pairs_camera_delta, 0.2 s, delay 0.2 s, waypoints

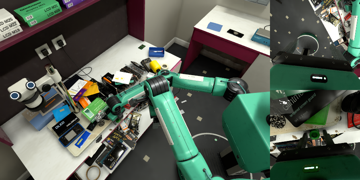R -113 201 1082, 3 59 80, 64 -63 44, 54. L 83 113 741, 3 60 80, -9 -80 60, 110. Camera 1089, -3 -60 -80

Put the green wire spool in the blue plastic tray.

R: position x=+0 y=+0 z=+0 grip=-37 | L: position x=+0 y=+0 z=+0 rotation rx=+0.0 ry=+0.0 rz=+0.0
